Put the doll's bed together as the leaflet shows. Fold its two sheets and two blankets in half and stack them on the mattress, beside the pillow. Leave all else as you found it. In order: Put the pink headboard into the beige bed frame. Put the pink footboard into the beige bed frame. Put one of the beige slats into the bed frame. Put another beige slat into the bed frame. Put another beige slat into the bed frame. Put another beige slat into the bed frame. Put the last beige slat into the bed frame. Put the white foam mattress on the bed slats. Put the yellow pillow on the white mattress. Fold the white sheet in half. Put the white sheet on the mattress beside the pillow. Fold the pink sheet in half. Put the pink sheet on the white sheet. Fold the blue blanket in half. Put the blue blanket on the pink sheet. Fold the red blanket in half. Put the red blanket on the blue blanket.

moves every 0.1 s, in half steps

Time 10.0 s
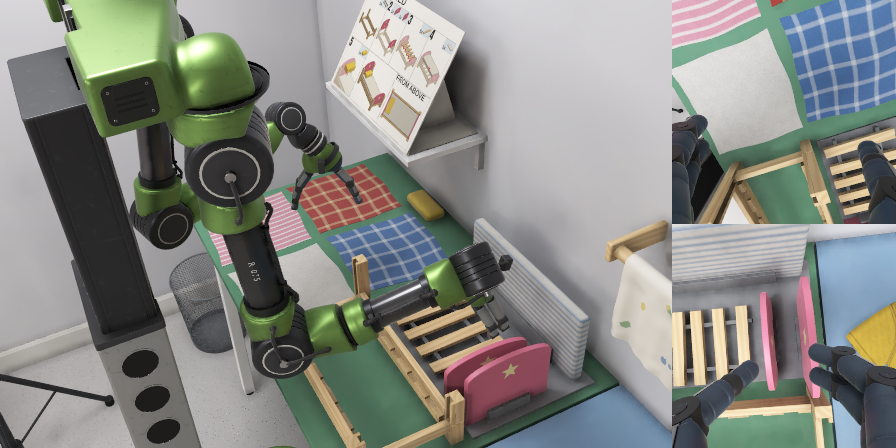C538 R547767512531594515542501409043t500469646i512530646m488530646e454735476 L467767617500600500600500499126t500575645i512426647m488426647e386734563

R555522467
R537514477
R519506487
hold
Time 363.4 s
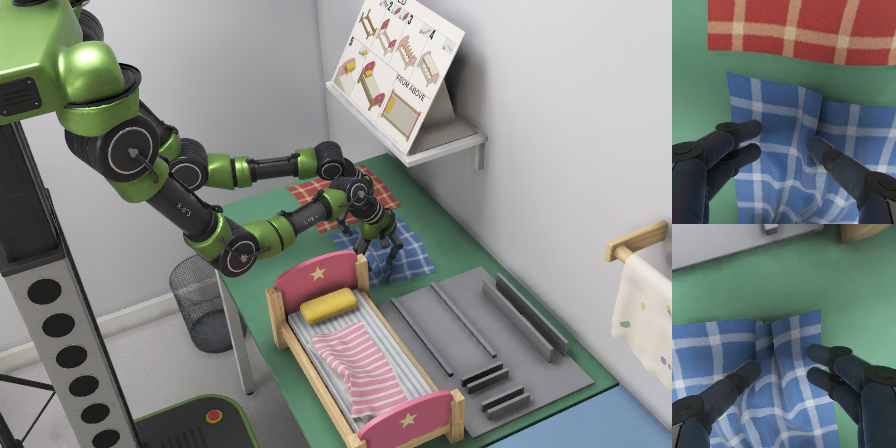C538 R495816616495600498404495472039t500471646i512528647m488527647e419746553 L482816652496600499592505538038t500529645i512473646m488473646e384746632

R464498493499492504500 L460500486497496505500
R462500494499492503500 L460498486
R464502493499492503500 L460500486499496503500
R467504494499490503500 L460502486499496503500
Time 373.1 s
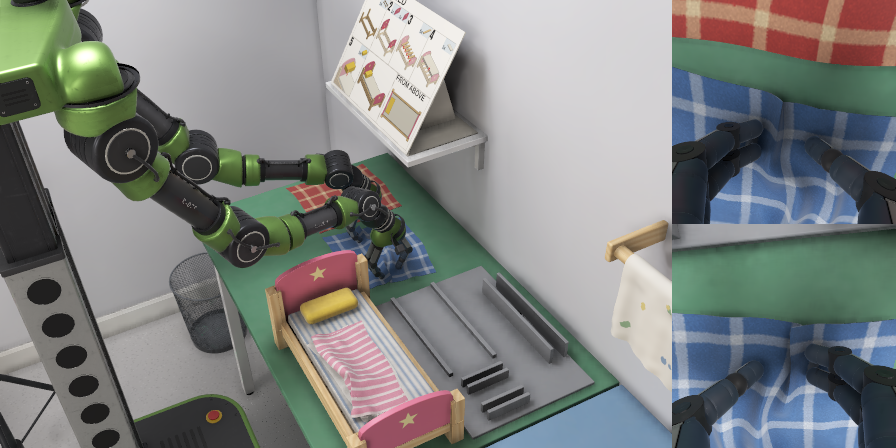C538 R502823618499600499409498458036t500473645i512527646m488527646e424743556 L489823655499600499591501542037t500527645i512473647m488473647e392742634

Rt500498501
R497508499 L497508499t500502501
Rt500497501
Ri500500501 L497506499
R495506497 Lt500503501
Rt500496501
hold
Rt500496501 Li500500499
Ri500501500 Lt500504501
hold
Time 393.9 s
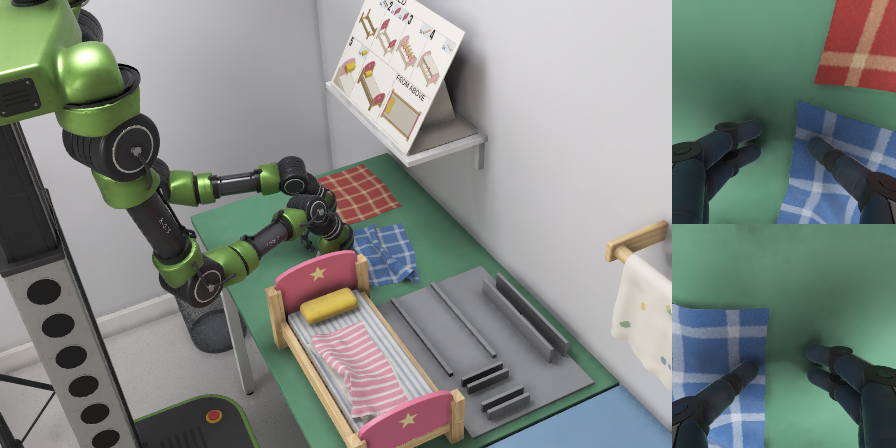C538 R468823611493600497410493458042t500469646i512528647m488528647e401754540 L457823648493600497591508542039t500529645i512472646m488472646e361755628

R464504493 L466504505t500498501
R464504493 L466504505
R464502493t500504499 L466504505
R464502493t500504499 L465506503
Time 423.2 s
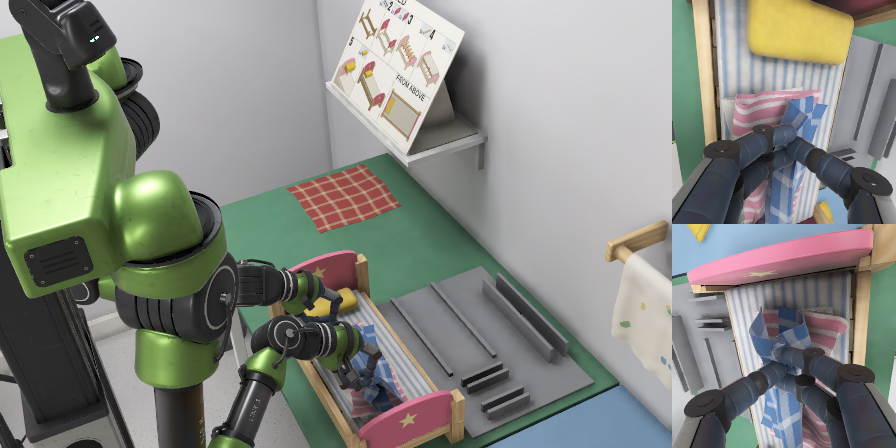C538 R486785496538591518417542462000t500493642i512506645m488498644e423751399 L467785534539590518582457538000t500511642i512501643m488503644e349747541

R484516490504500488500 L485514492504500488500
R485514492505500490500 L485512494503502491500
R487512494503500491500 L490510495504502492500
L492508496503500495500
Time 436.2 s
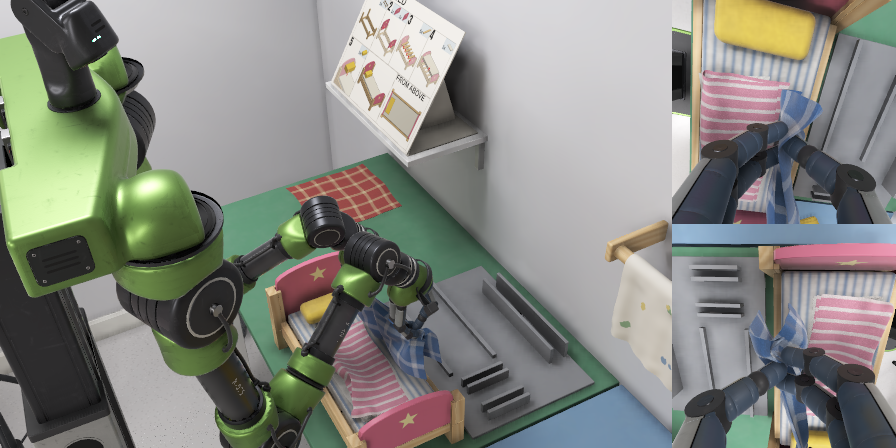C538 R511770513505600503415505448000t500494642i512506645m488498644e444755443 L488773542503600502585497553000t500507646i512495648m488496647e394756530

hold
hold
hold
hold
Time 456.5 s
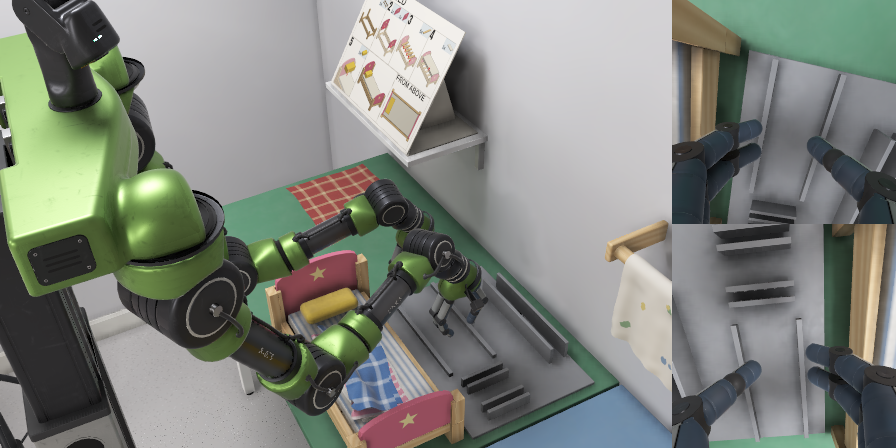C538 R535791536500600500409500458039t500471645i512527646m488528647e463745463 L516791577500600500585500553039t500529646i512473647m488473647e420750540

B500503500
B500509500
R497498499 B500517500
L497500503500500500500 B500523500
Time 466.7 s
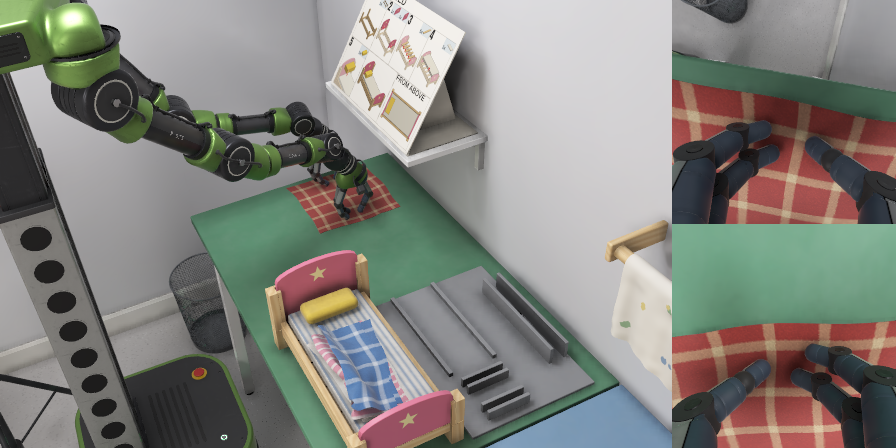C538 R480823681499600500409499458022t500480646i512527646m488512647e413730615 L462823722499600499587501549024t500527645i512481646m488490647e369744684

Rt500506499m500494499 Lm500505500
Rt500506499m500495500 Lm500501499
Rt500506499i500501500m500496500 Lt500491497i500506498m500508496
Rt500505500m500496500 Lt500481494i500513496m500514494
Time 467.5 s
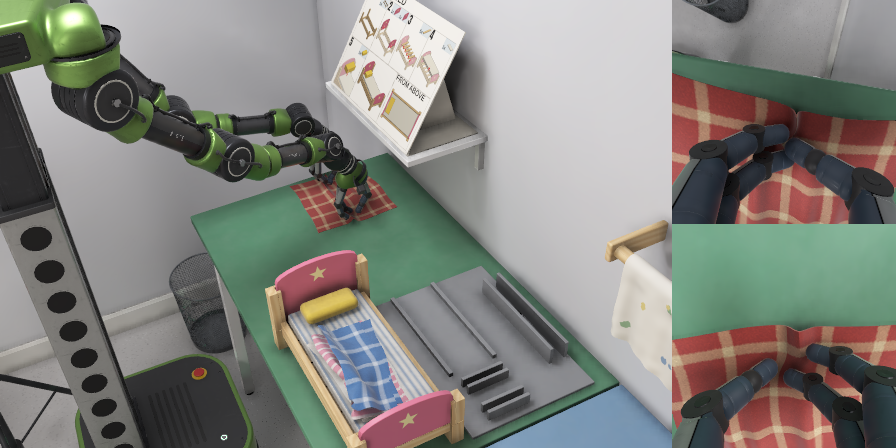C538 R480823681499600500409499458013t500486646i512527646m488506647e413730615 L461824721499600499587502549000t500509640i512496642m488503642e369744684

Rt500507499 Li500507498m500510496
Rt500507499 Lt500490496i500508497m500511495
Rt500507499 Lt500489496
Rt500507499 Lm500511495
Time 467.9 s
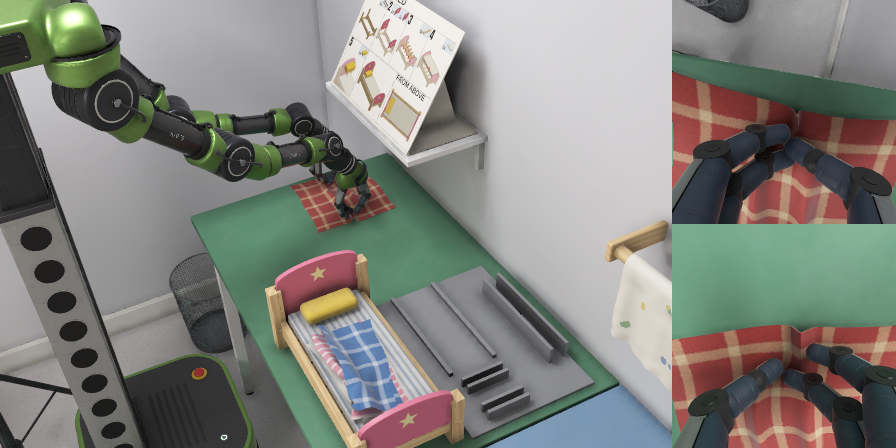C538 R480823681499600500409499458009t500491646i512528646m488506647e413730615 L461824721499600499587502548000t500509641i512497643m488504643e369744684

Rt500507499 Lt500488495i500509496
Rt500507499 Lm500512494
Rt500509495i500493499m500492497
Rt500517490i500486496m500485493 Lt500488494m500513494
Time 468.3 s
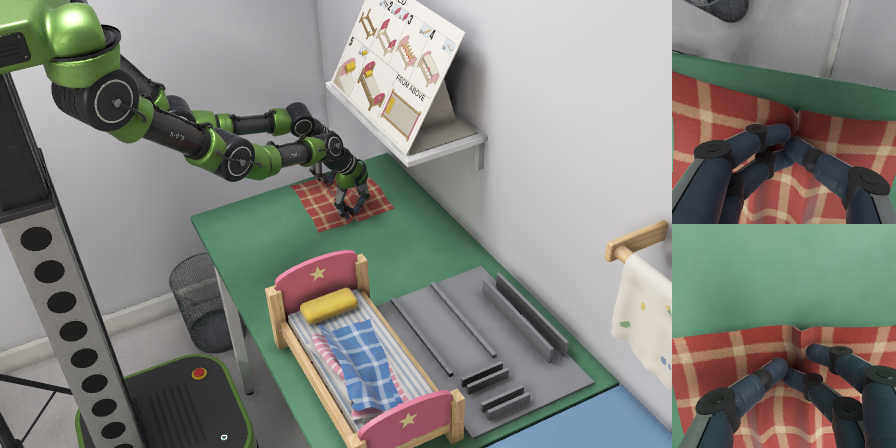C538 R480823681499600500409499458003t500495646i512526646m488505647e413730615 L461824721499600499587502548000t500509641i512497643m488504643e369744684

Rt500522485i500481494m500481490
Rt500519488i500486496
Rt500514491m500483492 Lt500487494i500510496
Rt500514492i500493498
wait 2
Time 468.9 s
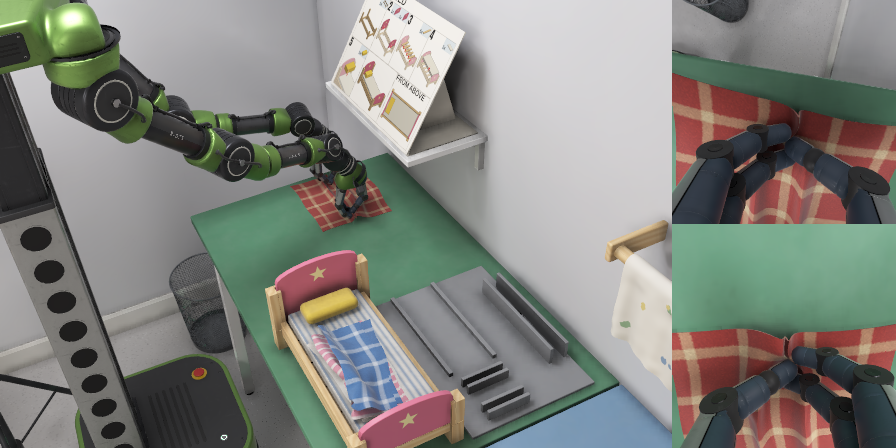C538 R480823681498600499409498458000t500503642i512515644m488502645e413730615 L461823721499600499587502548000t500509642i512497644m488505644e369744684

Lt500486494i500510495
Rt500515491m500483492
hold
R497500497i500492498 L498502501
R496498495 L498498501501500502500
R496496495 L497496499i500511495
R497490497i500492497m500482491 L497490499t500486493
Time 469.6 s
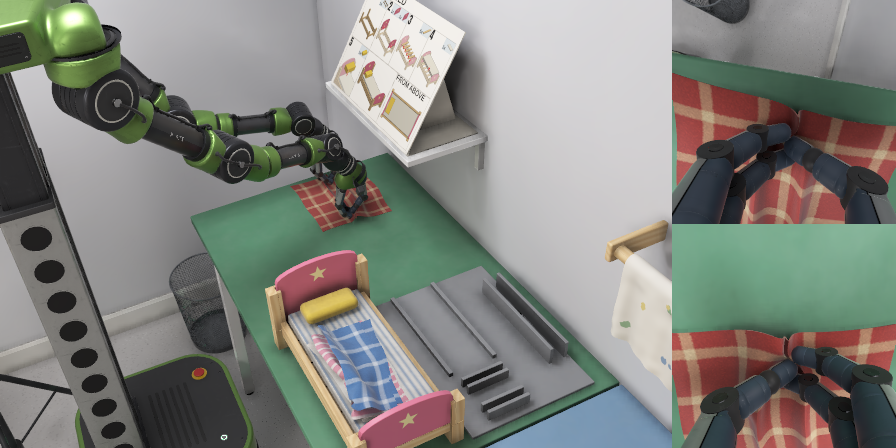C538 R480823681498600499409498458000t500503642i512515644m488501646e412731614 L461823721498600499587502548000t500509642i512497644m488505644e369744684

R497484497t500516490 L497486499
R497480497 L497480497
R495478497 L497478497
R495478497 L497478497
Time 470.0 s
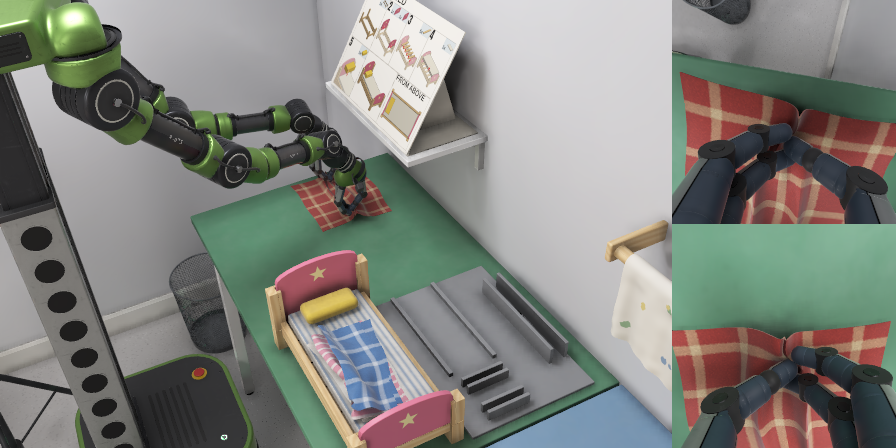C538 R479820681498600499409498458000t500503642i512515644m488501646e411733613 L461820721498600499587502548000t500508642i512498644m488505644e368745683

R497478497 L497478497
R499478496 L497478497i500511494
R497480497 L496478495
R497480497 L496480495502498499500
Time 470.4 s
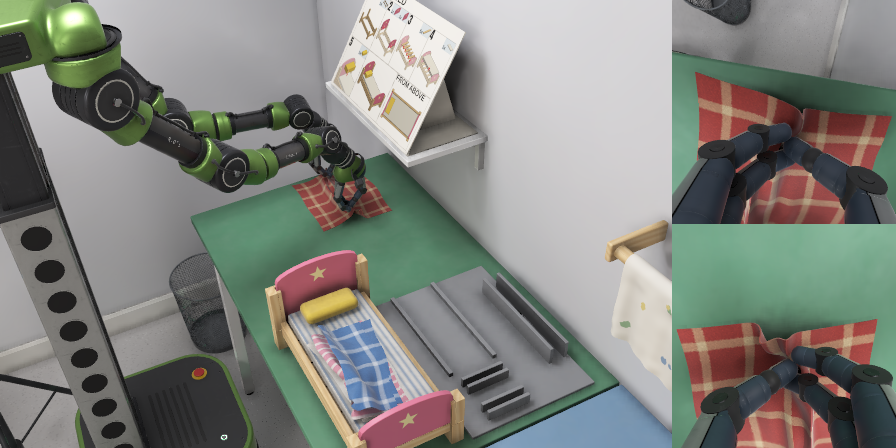C538 R479817681498600499409498458000t500503642i512515644m488501646e410735611 L461817721498600499587502548000t500508642i512498644m488505644e367746683

R497482497499500498500 L496482495
R497484497 L497486497
L497490497
hold
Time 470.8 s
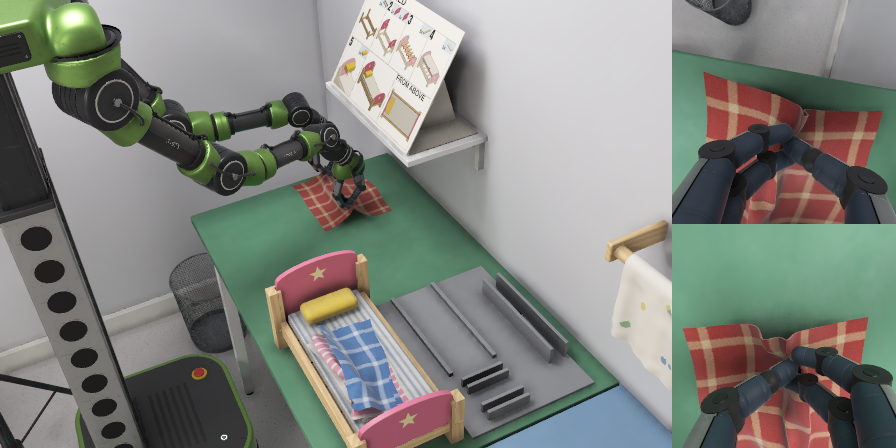C538 R479815680499600499409498458000t500503642i512515644m488501646e408736610 L460815721498600500587502549000t500508642i512498644m488505644e366746682

hold
hold
hold
hold
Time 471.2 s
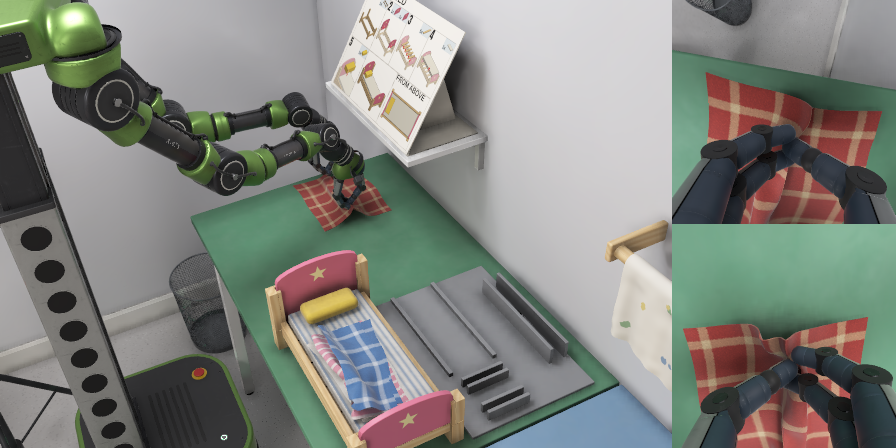C538 R479815680499600499409498458000t500503642i512515644m488501646e408736610 L460815720498600500587502549000t500507641i512501643m488505644e365746682

hold
Lt500487494
Lt500505504i500496504m500495502
Ri500491497 Lt500504504i500495504m500491502
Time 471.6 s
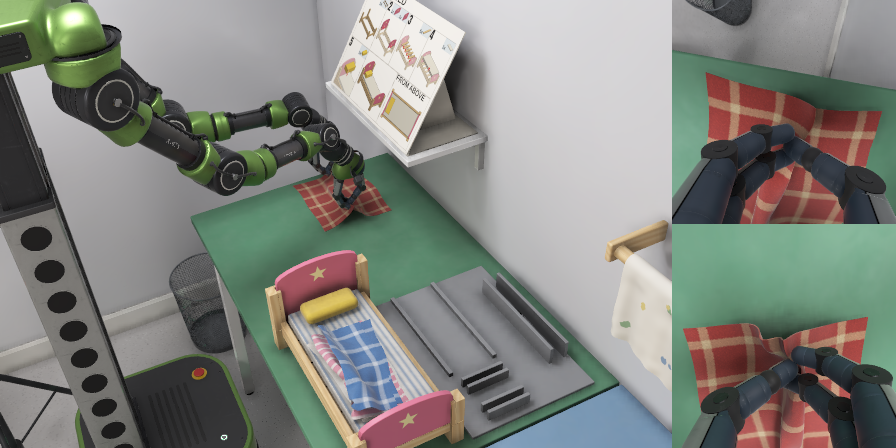C538 R479815680499600499409498458000t500503642i512515644m488501646e408736610 L460815720498600500587502549000t500509643i512499645m488502645e365746682

Lt500508503i500485503m500482502
Lt500514502i500482501m500480502
Lt500514500i500481500m500479500
Lt500510500i500487500m500486500
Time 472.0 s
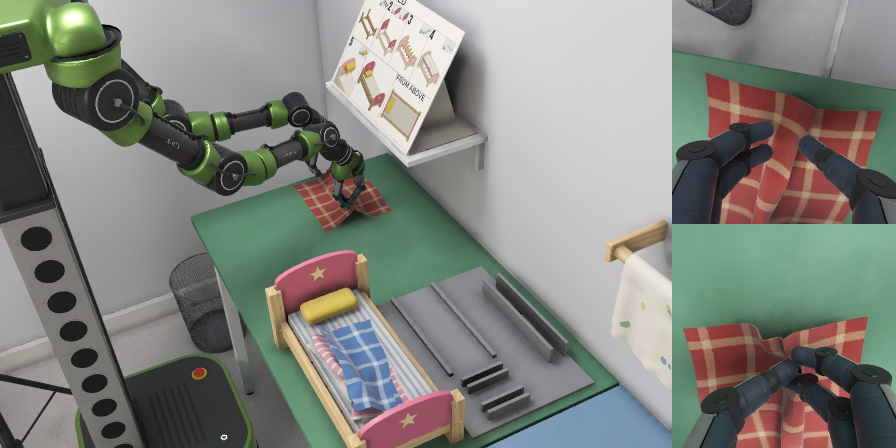C538 R479815680499600499409498458000t500503642i512515644m488501646e408736610 L460815721498600500587502549026t500523645i512480646m488480647e366746682

hold
hold
L500498500
Li500499500
L502500499
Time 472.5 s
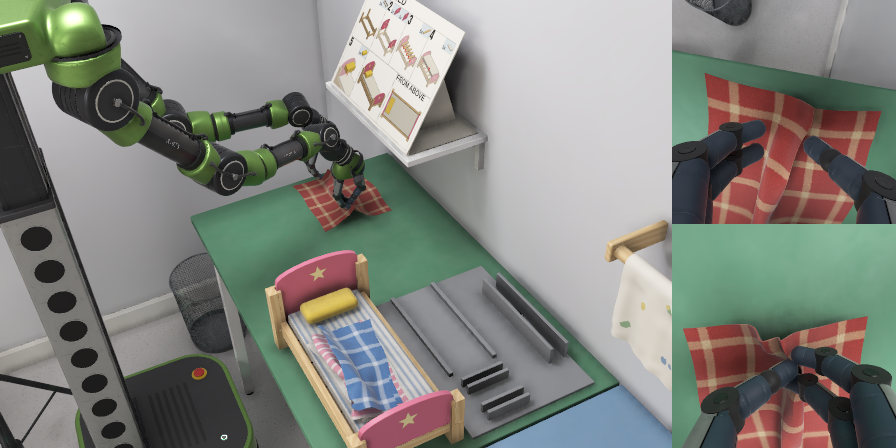C538 R479815680499600499409498458000t500503642i512515644m488501646e408736610 L461815721498600500587502549033t500526645i512475646m488475647e366746682

L501502497
L501502497499500498500
L501504497
L502504499501500497500
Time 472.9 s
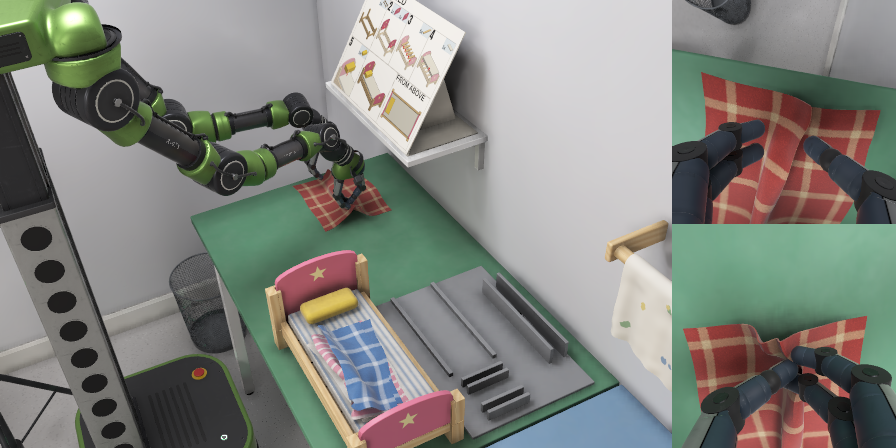C538 R479815680499600499409498458000t500503642i512514644m488501646e408736610 L461816721499600499587502549033t500526645i512475646m488475647e366746682

L502506499
L504506499
L504508499
L502508499
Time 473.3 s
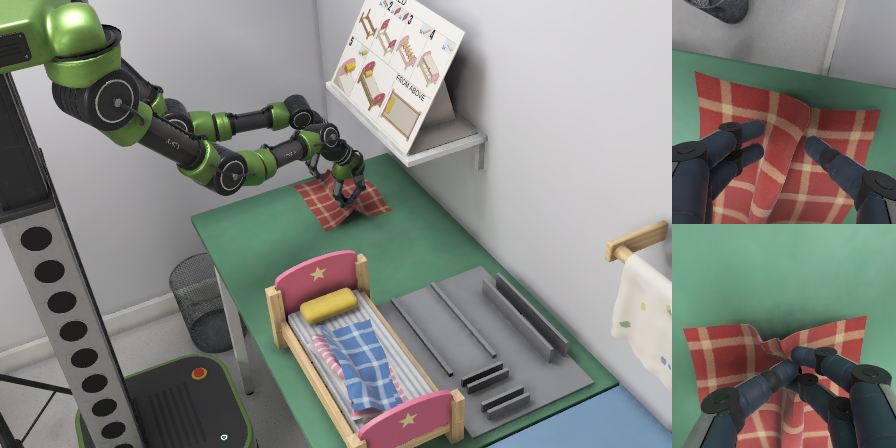C538 R479815680499600499409498458000t500503642i512514644m488501646e408736610 L462817721499600500587501549034t500526645i512475646m488475647e367746682

L502510499
L502510499
L502510499
L501510497
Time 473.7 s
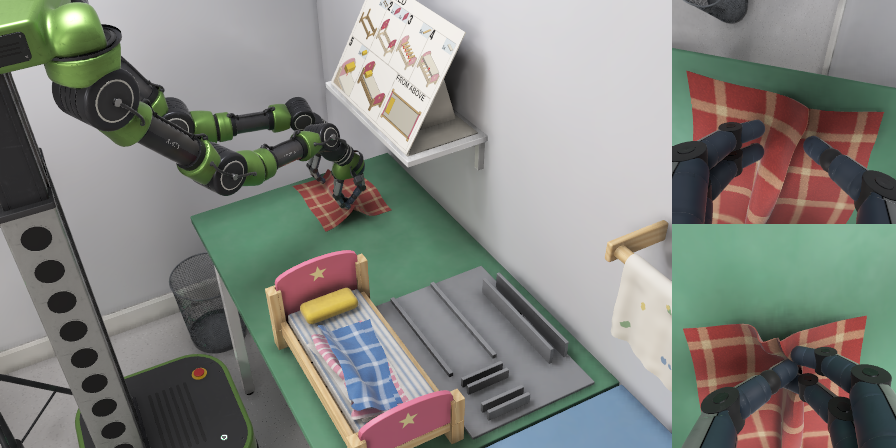C538 R479815680499600499409498458000t500503642i512514644m488501646e408736610 L462819721499600500587501549034t500526645i512475646m488475647e368745683

L501510497
L501508497
L499508498
L499508498
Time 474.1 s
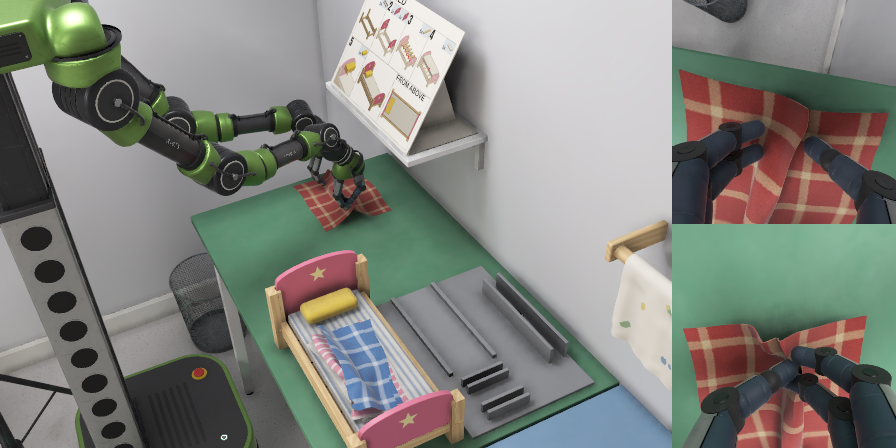C538 R479815680499600499409498458000t500503642i512514644m488501646e408736610 L463821721499600500587501549034t500526645i512475646m488475647e368745683

hold
hold
L499500498
hold
hold
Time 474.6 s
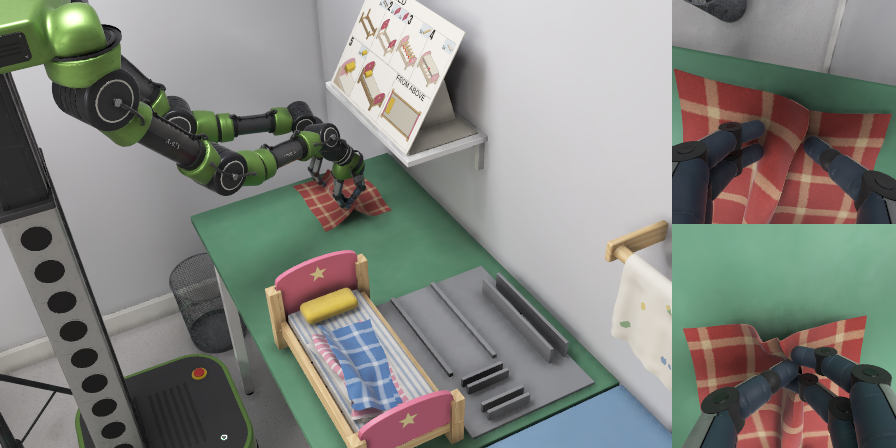C538 R479815680499600499409498458000t500503642i512514644m488501646e408736610 L463822721499600500587501549034t500526645i512475646m488475647e369744683

L497502499t500498500i500501500m500502500
Lt500495500i500505500m500505500
L497502499499500498500m500505500
Lt500495500i500505500m500505500
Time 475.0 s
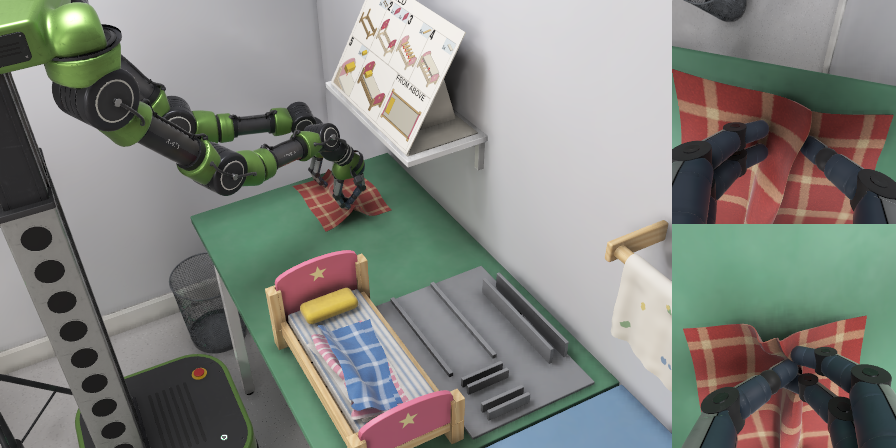C538 R479815680499600499409498458000t500503642i512514644m488501646e408736610 L463822721500600500587500549025t500522645i512479646m488480647e369744683

Lt500495500i500505500m500505500
Lt500495500i500505500m500505500
Lt500495500i500505500m500505500
Lt500495500i500505500m500505500
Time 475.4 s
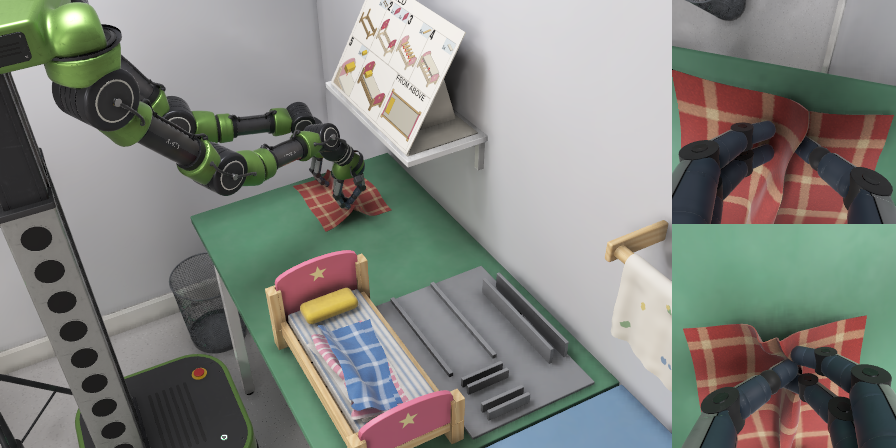C538 R479815680499600499409498458000t500503642i512514644m488501646e408736610 L463823721500600500587500549013t500516645i512485647m488485647e369745683

Lt500495500i500505500m500506500
Lt500495500i500505500m500506500
Lt500495500i500505500m500506500
Lt500495500i500505500m500506500
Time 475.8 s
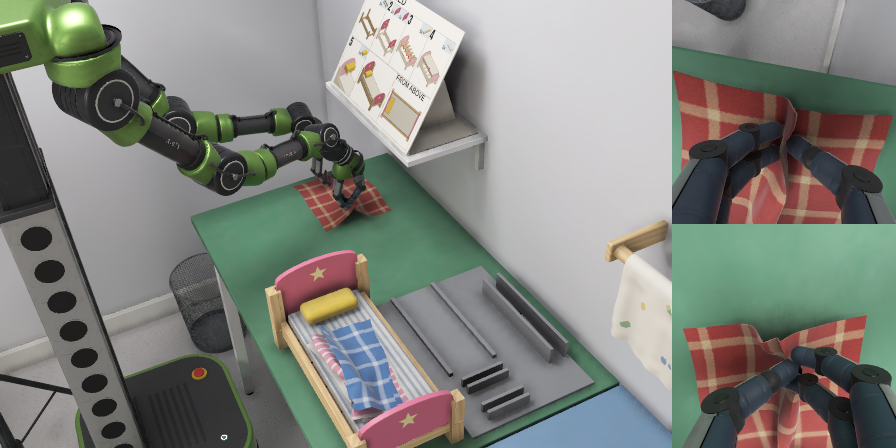C538 R479815680499600499409498458000t500503642i512514644m488501646e408736610 L463823721500600500587500549001t500510646i512490647m488492647e369745683

Lt500495500i500505500m500506500
Lt500495500i500506500m500506500
Li500507499m500507499
Lt500498499i500508499
Lt500492497i500506498m500507497
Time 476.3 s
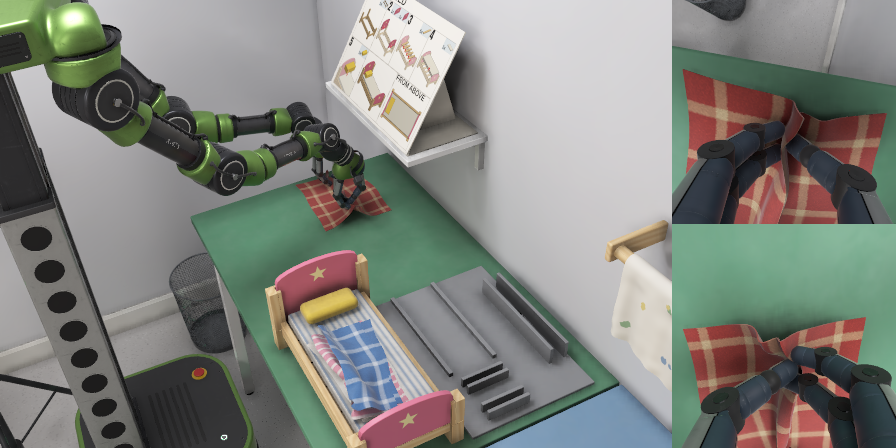C538 R479815680499600499409498458000t500503642i512514644m488501646e408736610 L463822721500600500587500549000t500510647i512493648m488494649e369745683

Lt500483492i500513494m500514493
Lt500475487i500518490m500520490
Lt500472484i500521488m500522488
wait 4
R499496498
L497496499
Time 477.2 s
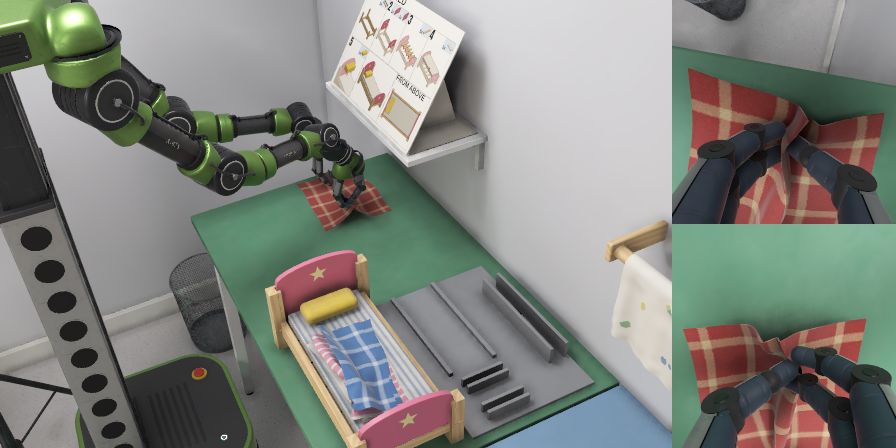C538 R479815680499600499409498458000t500503642i512514644m488501646e408736610 L463823721500600500587500549000t500509647i512493648m488495648e369745683

R497492497502500499500 L497492497
R496490495 L496490495
R494488494 L496486493
R494486494 L496482493i500519490
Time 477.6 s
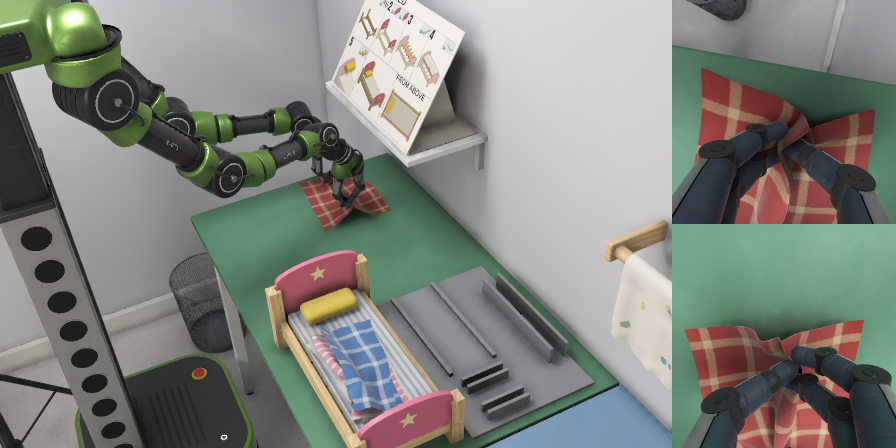C538 R478814680499600499409499458000t500503642i512514644m488501646e407737609 L462821720500600500587500549000t500507646i512495647m488496648e368745683

R494482494 L494478494
R494480494 L491476492
R491478492502500499500 L491474490
R491476490 L490472489
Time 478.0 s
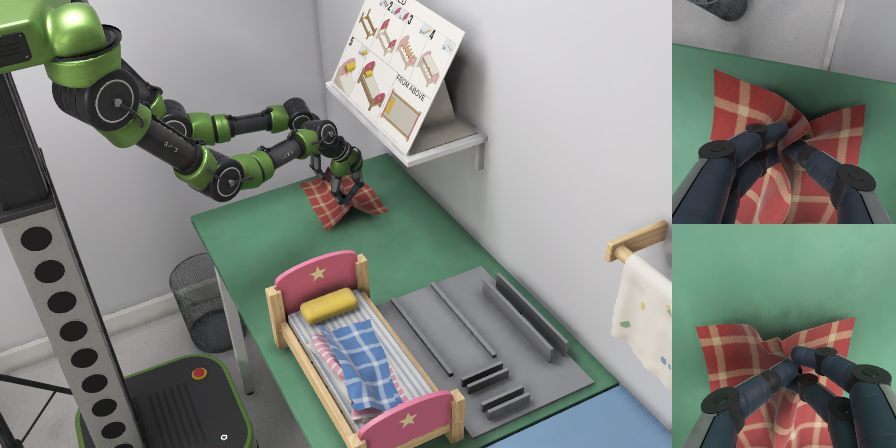C538 R478811679499600500409499458000t500503642i512514644m488501646e406739607 L461818719500600500587500549000t500507646i512495647m488496648e366746682

R491476490 L490472489503500501500
R491476490 L488470489
R491476490 L488472489
R491476492 L488472489
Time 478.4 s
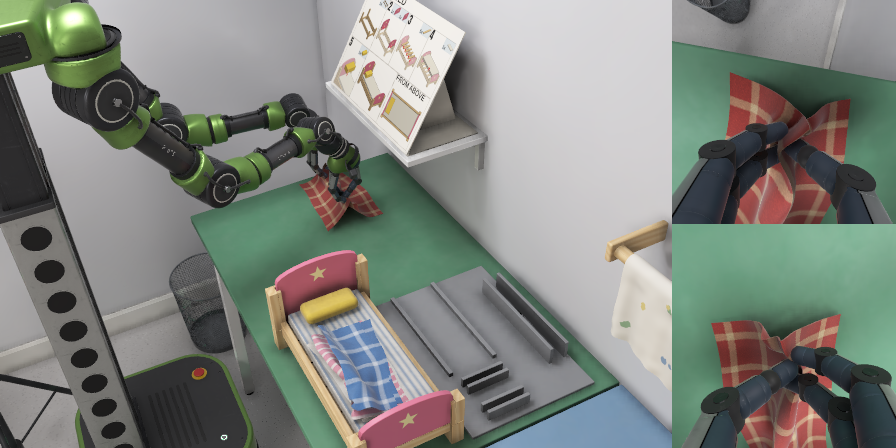C538 R476807678499600500409500458000t500503642i512514644m488501646e404741605 L460813718500600501587500549000t500507646i512495647m488496648e363748680

R491476492 L489470491
R491476490 L488470489
R491476490 L488472489
R491476490 L488472489
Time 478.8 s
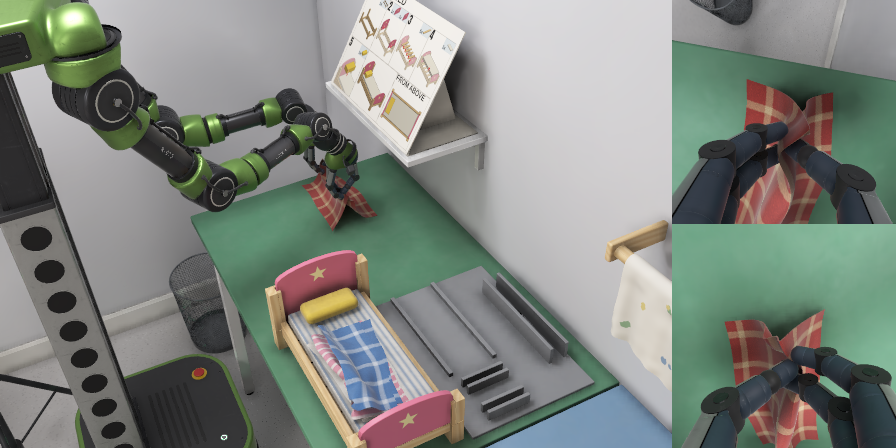C538 R475803677499600500409500458000t500503642i512514644m488501646e402743604 L458809716500600501587500549000t500507646i512495647m488496648e361749679

R491476490 L488472489
R489476491 L488472489
R489476491 L486472490
R489476493 L486472490
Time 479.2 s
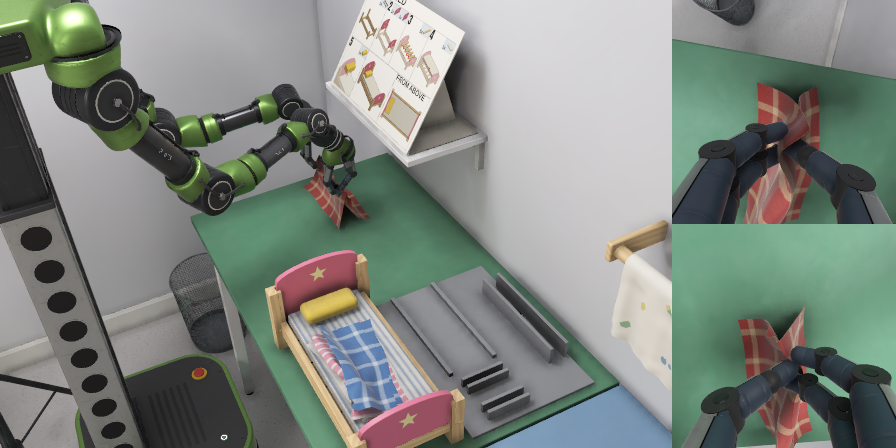C538 R473800676499600500409500458000t500503642i512514644m488501646e401744602 L456804715500600501587500549000t500507646i512495647m488496648e359750678

R491476490 L486472490
R491476490 L486472490
R491476490 L486472490
R491476490 L486472490
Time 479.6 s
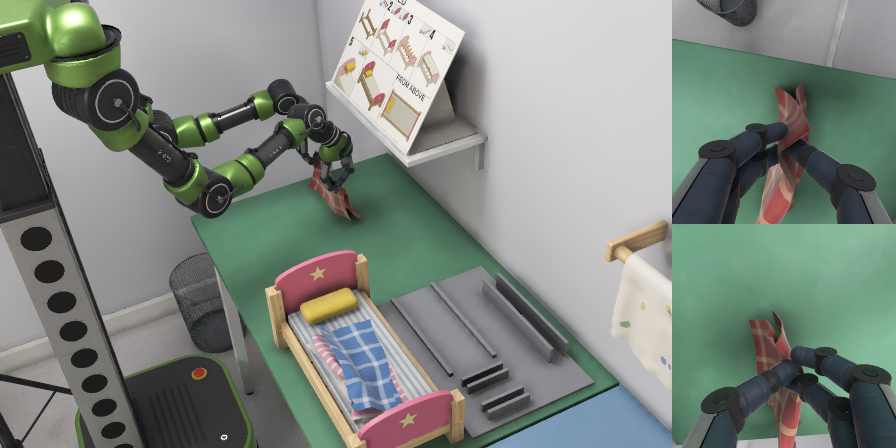C538 R472796674499600500409500458000t500503642i512514644m488501646e400745601 L454800713500600501587500549000t500507646i512495647m488496648e357751677

R491478492 L488474489
R491478492 L488476489
R491482492 L491478490
R494484494 L491482492
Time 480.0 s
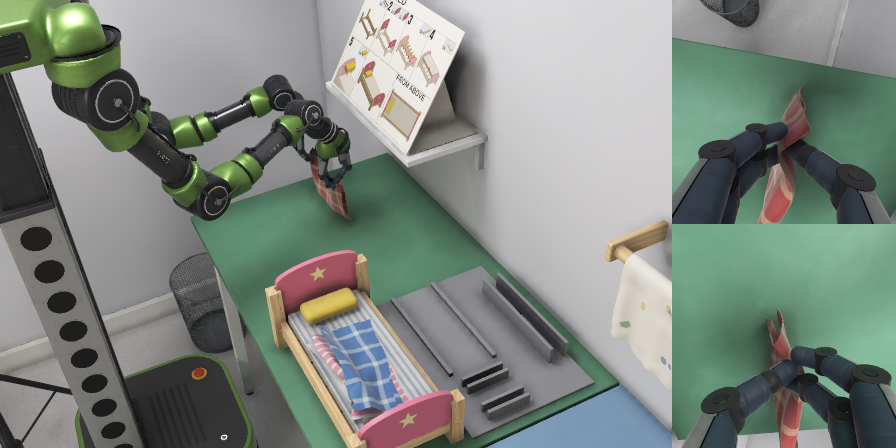C538 R471792673499600500409500458000t500503642i512514644m488501646e399745600 L452796712500600501587500549000t500507646i512495647m488496648e355751676

L494486496
R497492497 L495492497
hold
hold
